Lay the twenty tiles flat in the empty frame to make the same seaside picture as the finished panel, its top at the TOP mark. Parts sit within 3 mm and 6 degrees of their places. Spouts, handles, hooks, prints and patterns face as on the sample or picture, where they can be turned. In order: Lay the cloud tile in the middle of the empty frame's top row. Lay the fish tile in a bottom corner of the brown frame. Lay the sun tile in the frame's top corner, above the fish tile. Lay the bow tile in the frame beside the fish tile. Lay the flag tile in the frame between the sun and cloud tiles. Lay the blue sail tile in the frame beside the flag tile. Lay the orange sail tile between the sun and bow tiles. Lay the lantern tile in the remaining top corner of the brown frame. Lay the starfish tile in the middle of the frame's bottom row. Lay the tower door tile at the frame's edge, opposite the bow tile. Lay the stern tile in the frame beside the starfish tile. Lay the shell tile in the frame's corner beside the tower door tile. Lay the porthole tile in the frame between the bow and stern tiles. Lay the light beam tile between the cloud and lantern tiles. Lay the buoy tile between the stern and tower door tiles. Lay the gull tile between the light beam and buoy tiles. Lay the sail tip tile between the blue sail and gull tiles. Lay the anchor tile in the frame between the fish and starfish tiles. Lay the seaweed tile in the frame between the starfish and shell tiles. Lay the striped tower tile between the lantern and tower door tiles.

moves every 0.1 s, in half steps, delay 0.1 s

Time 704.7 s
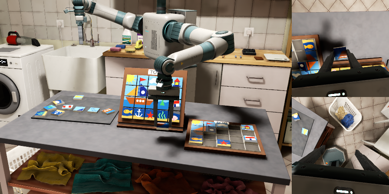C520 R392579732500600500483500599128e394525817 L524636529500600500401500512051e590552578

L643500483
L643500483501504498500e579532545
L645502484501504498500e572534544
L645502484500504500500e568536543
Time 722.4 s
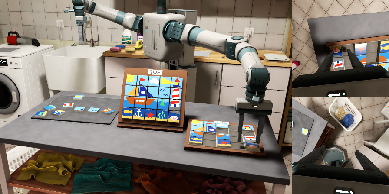C520 R393579733500600500483500599128e394525817 L604639504500600500401500517060e611560588

L366482537500482500500
L361486538500482500500
L359486539500482503500
L358488538500482503500
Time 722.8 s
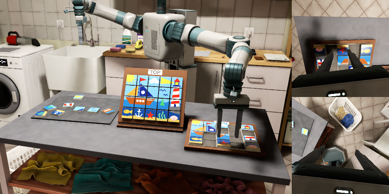C520 R392579732500600500483500599128e394525817 L583636509501600500400501507060e612560589

L359490539500482503500
L358492538502482501500
L359494539502482501500
L358492538502482501500
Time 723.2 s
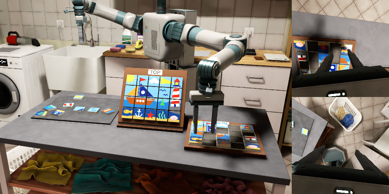C520 R392579732500600500483500599128e394525816 L560635514500600499400500496060e607557585

L359494539499482502500
L358494538499482502500
L359494539499482502500
L359494536502482501500
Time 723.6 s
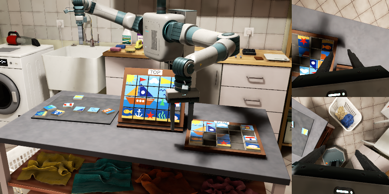C520 R392579732500600500483500599128e394525816 L537634520500600499401500486060e596554580

L359494536502482501500e400474469
L359496536502482501500
L359496536499482502500
L359496536499482502500
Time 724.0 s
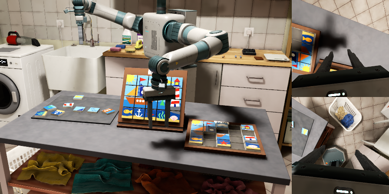C520 R392579732500600500483500599128e394525817 L513634526500600500403500476060e581551575

L359498539499482502500
L359498539500482500500
L361498541500482500500
L360498542500482500500e373488499
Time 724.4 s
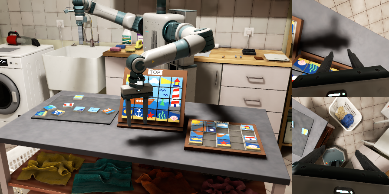C520 R392579732500600500483500599128e394525817 L490634531500600500406500466060e563548572

L362498546499482502500
L364500553499482502500
L369500562499482502500
L380502578499482502500
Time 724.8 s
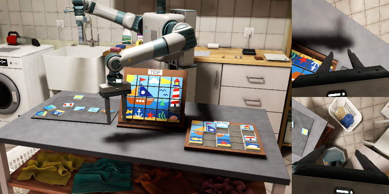C520 R392579733500600500483500599128e394524817 L467634538501600500410500456060e543547572

L393502594499482502500e410494518
L418504611499482502500e435492515
L444504626502482501500e456490511
L473506637502482501500e481492505
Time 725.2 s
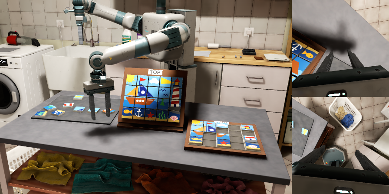C520 R392579733500600500483500599128e395524817 L449635552501600499415500447060e529546574

L496506644502482501500e493490502
L514510646502482501500e502486501
L526512641500482500500e506492499
L532512627502482501500e506494499
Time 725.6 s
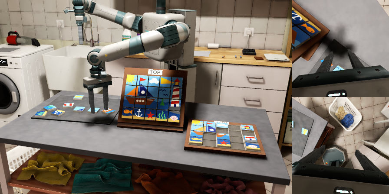C520 R392579733500600500483500599128e395524817 L446637575500600499421500439060e527544575

L533514610502482501500
L528518581503484500500
L521518557501488498500
L512514533
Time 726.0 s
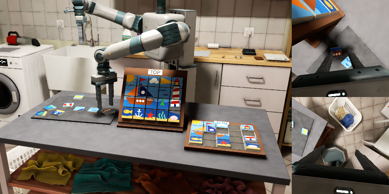C520 R392579733500600500483500599128e395525817 L450639593500600499428499431060e529543575

hold
hold
hold
hold
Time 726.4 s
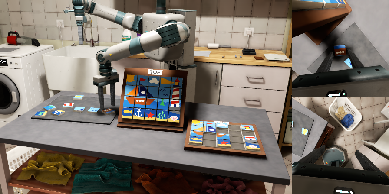C520 R392579733500600500483500599128e394525817 L452641597500600499430500429060e528544575

hold
hold
L504498498
hold
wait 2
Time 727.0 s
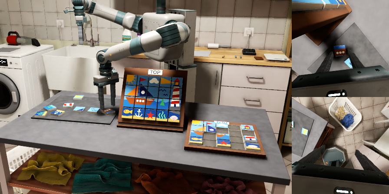C520 R392579733500600500483500599128e395525817 L452641597500600499430500429060e528544575

hold
L503508500
L504518498
L506526499
L504526498
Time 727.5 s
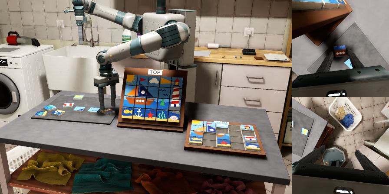C520 R392579733500600500483500599128e395525817 L452643597501600500430500429060e528545574

L503522500
L502516501
hold
hold
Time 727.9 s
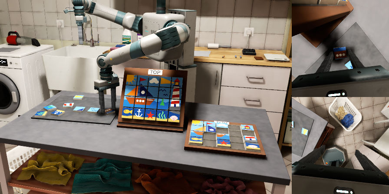C520 R392579733500600500483500599128e395525817 L452647597501600499430500429060e528547574

hold
L502498501500500500484
hold
hold
hold
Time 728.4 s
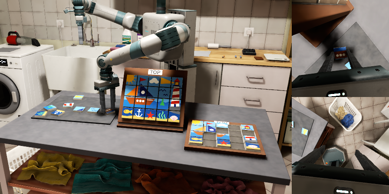C520 R392579733500600500483500599128e395525817 L452647597501600500430500429051e528547574

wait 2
L502482501500500500504
L500468497
L492456478500504503500
L484458452502510501500e502482501
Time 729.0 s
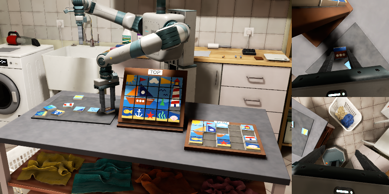C520 R392579733500600500483500599128e395525817 L452644596500600500429500429051e528546574

L473464418500514500500
L466472392500518500500
L465478373499522502500
L471482362499524502500
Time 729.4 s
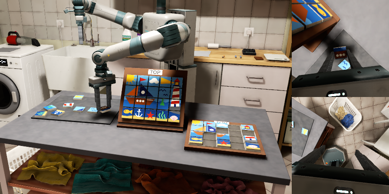C520 R392579733500600500483500599128e395524817 L448639583500600500424501435051e528544574

L486482356499524502500
L506486354497522500500e486514502
L535488359497522500500e507508498
L562488370497522500500
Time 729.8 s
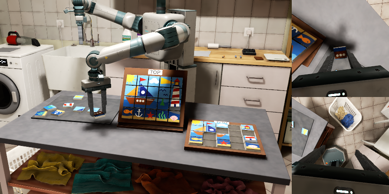C520 R392579733500600500483500599128e395524817 L445637560500600501416501446051e527546575

L591488388499524502500
L613490408499524502500
L631492430500522500500
L641494451498522499500
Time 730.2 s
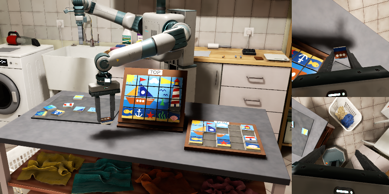C520 R392579733500600500483500598128e395524817 L460635542499600500410500457051e535547573

L647494466498522499500e620502493
L648496477500524500500e625500500
L652496482501522498500
L651496487501522498500
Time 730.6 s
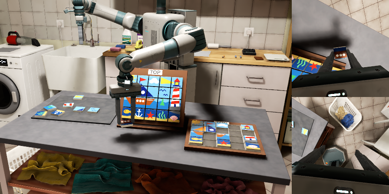C520 R392579733500600500483500599128e395525817 L483635535499600500405499469051e556548571

L651498487501522498500
L650498484500524500500
L650498481500524500500
L650498478500522500500
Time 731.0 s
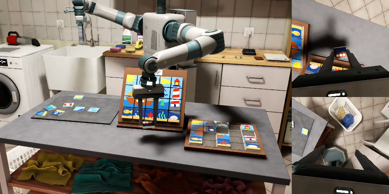C520 R392579732500600500483500599128e394525817 L508635532499600500402499482051e578550574

L649500480501522498500
L649500480501522498500
L650502481501522498500
L649502483500522500500
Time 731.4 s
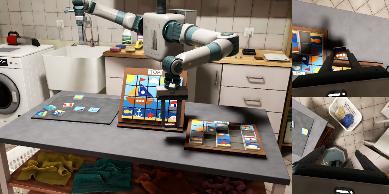C520 R393579732500600500483500599128e394525817 L532635529499600501400499495051e596554580

L650504484498522499500
L648506487498524499500e576532550
L634508489498524499500e565528544
L616510492500522500500
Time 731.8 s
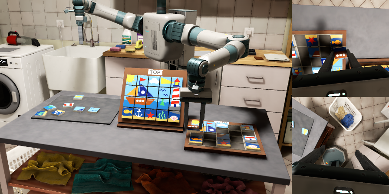C520 R393579732500600500483500598128e394525817 L557636526499600501400499508051e611558588

L587512493500518500500
L562510496500514500500
L535506497498510499500
hold
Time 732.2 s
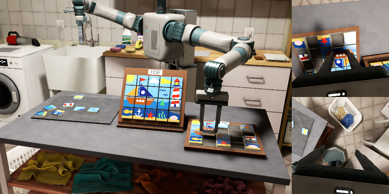C520 R393579732500600500483500599128e394525817 L571639524499600501402499518051e619562594

hold
hold
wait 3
L499496504
hold
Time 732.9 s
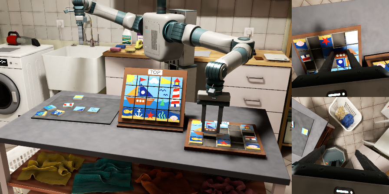C520 R392579732500600500483500598128e394525817 L572639524500600500402500520051e619562594

hold
hold
L500504503
L500510503
L500514503
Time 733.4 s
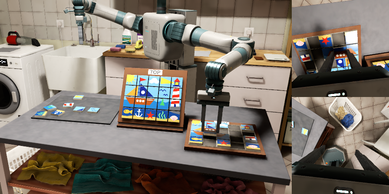C520 R392579732500600500483500599128e394525817 L572639524500600500402500520051e619562594

L500514503
L500512503
L500510503
hold
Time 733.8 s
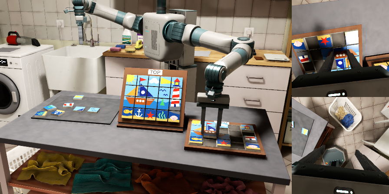C520 R392579732500600500483500599128e394525816 L572642524500600500402500520051e619562594

L500502503500500500510
L500500503500500500509
hold
hold
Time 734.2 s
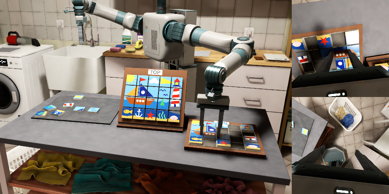C520 R392579732500600500483500599128e394525816 L572643524500600501402500520061e619562594

hold
hold
L502482501
L496470502
L473462502500506500500
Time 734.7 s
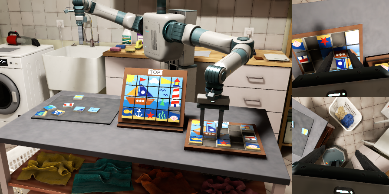C520 R392579732500600500483500599128e394525817 L572642524500600501402500520060e619562594

L443466504500510500500
L411472503500516500500
L387480508500520500500
L369484511500524500500
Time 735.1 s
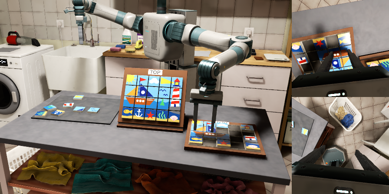C520 R393579733500600500483500599128e394525817 L562637524500600501403500525060e616560591

L360486516500526500500
L355488518500526500500
L354488520500526500500
L353490521500524500500e396472454
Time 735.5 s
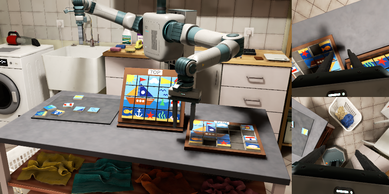C520 R392579732500600500483500599128e394525816 L540636526500600501408500539060e604556584

Re500496497 L353490521500524500500e391470457
L351492520500524503500e386470461
L353492519500526503500
L354492520499526502500
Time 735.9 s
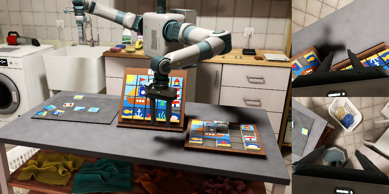C520 R392579732500600500483500599128e395524817 L515635529500600501414500551060e587552577

L355494523499526502500
L354494527500524500500
L356496531500524500500e369484488
L357496540500524500500
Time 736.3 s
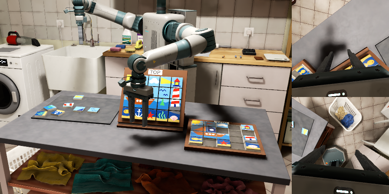C520 R392579732500600500483500599128e395524817 L492634532501600501422500563060e567549572

L361496550499526502500
L366496563499526502500
L374496576499526502500
L381496587499524502500e399492512
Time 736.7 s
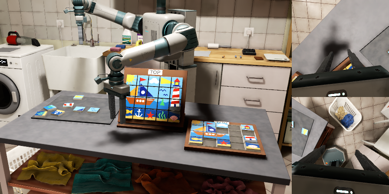C520 R392579733500600500483500599128e395524817 L469634540501600501432500574060e547547571

L389498598500524500500
L399498609500524500500
L407498615502526501500
L415498621500526503500e424494519
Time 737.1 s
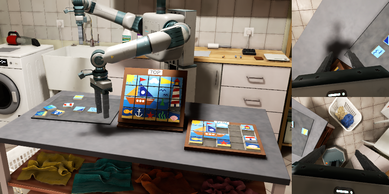C520 R392579733500600500483500599128e395524817 L450634556501600500443500582060e532546573

L421500626502526501500e424494522
L427500631500526500500e425492525
L431500632500524500500e423498526
L435502634500524500500e420496531
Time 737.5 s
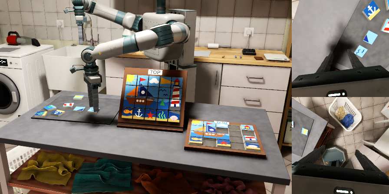C520 R392579733500600500483500599128e395524817 L437634576501600500456500590060e521545577

L437502634502524501500e417498534
L439502635502526501500
L439502635502526501500
L438504637502526501500
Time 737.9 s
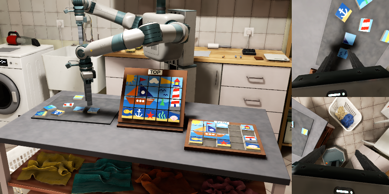C520 R392579733500600500483500599128e395524817 L426635598501600500469500595060e508544582

L439504635500524500500e409504553
L437506634500524500500e402504563
L435506634500526500500e403508568
L435510634502526501500e403510574
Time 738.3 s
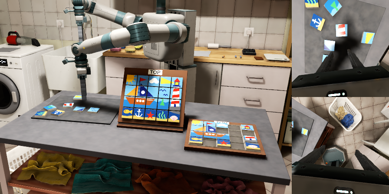C520 R392579733500600500483500599128e395524817 L416636620501600500482500598060e494544590

L435512630502526501500
L443514618502524501500
L451516601502524501500
L465516577499520502500
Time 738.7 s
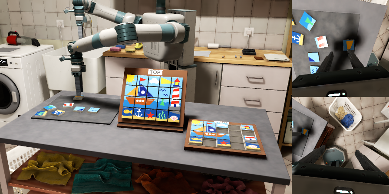C520 R392579733500600500483500599128e395524817 L405638641501600500497500600060e479546602

L476518553500516503500
L488512528500510503500
L496506512502506501500
hold
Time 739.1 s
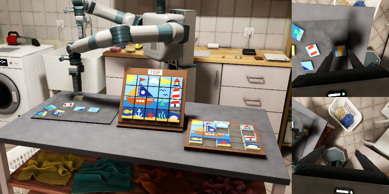C520 R392579733500600500483500599128e395524817 L401641650501600500506500600060e472549609

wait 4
L504498498
L505498497
hold
hold
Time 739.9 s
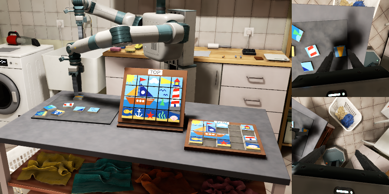C520 R392579733500600500483500599128e395524817 L401641650501600501506499600060e472549609

hold
L503510500500498500500
L503520500
L503528500
L503528500e495514506
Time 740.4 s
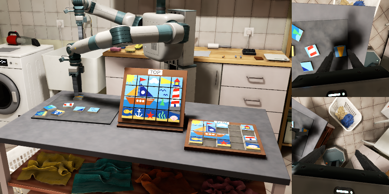C520 R392579733500600500483500599128e395524817 L401642649501600501506499600060e472550609

L503522500e495510506
L503516500e496508505
hold
hold
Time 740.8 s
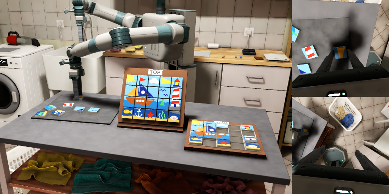C520 R392579733500600500483500599128e395525817 L401647649501600501506499600060e471552609

hold
L502498501500500500484
L502498501
hold
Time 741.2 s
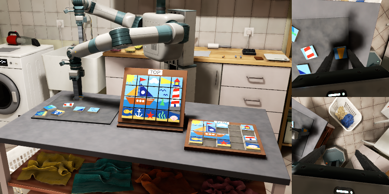C520 R392579733500600500483500599128e395524817 L401647649501600501506499600059e471552609

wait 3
L503482500500500500504
L505468494
L517456465
L533458432
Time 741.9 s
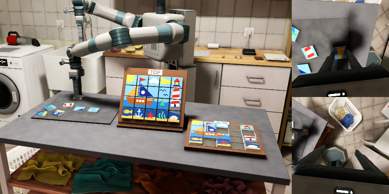C520 R392579733500600500483500599128e395524817 L401646649501600501506499600051e471551609

L549466399e564478436
L560474379500502500500
L565480370
L570486367500502500500
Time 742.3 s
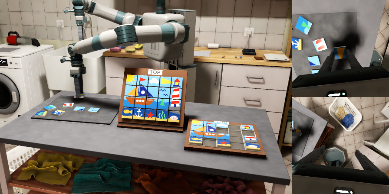C520 R392579733500600500483500599128e395524817 L407640636501600500506499600051e480547600

L568488365500502500500e586494436
L568488362
L566488361500502500500
L565490360
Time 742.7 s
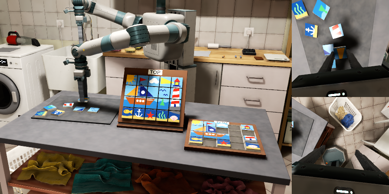C520 R392579733500600500483500599128e395524817 L418638614500600501507499600051e495546588

L563492362500502500500e578504460
L562494360e570504466
L559492361497504500500e562502473
L559492361e557506476
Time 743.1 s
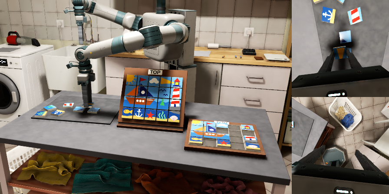C520 R392579733500600500483500599128e395524817 L428637591500600501508499600051e509546581

L564494362e556512478
L568494362e553510481
L575496366500502500500e555512482
L582494371e554510484
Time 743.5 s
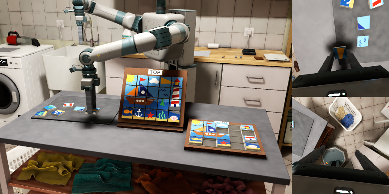C520 R392579733500600500483500599128e395524817 L436636571500600501510499600051e520547577

L593494382e562512483
L603494393497502500500e569506483
L617494407
L627494417497502500500
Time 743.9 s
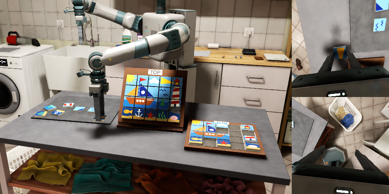C520 R392579733500600500483500598128e395524817 L452636548500600501511499599051e531549574

L636496431500502500500
L641496444
L644496453500504500500
L648496461e617502503
